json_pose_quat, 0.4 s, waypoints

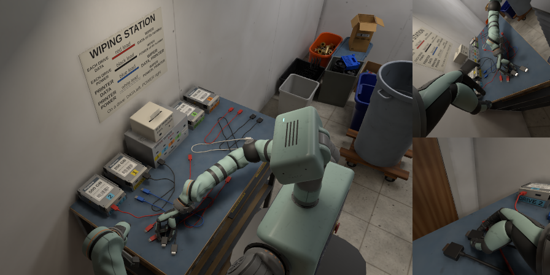R 412 154 13, -37 64 -67, 87 50 0, 8, tips 14 24 104, 13 54 105, 5 36 55. L 417 309 232, 15 8 -99, -42 91 0, 7, tips 13 -25 105, 13 -54 105, 5 -37 62. Base. Camera -34 557 1132, 38 -58 -71, -84 -55 0
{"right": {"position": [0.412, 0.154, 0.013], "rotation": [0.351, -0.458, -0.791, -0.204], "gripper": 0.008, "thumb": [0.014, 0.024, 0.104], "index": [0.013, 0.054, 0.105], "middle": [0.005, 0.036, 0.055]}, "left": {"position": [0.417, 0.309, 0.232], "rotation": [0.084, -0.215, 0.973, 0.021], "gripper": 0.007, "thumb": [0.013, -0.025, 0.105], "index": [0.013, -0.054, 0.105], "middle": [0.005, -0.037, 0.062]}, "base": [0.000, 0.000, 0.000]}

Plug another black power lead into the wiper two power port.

{"right": {"position": [0.427, 0.168, 0.058], "rotation": [0.329, -0.534, -0.743, -0.236], "gripper": 0.000, "thumb": [0.014, 0.030, 0.103], "index": [0.014, 0.048, 0.104], "middle": [0.005, 0.037, 0.052]}, "left": {"middle": [0.005, -0.037, 0.063]}}
